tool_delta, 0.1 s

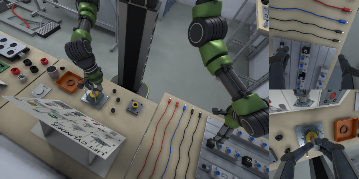R -148 611 413, -17 98 11, -84 -20 51, 6, tips 0 -12 144, 12 9 146, -12 13 147. L 436 587 224, 0 100 0, 36 0 93, 126, tips 0 75 145, 12 -74 147, -12 -74 147. Base. Camera 726, 9 82 56, 99 -10 0

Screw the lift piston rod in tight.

R502502504501486571494t500514494i500488495m500483493 L500500500 B500500500
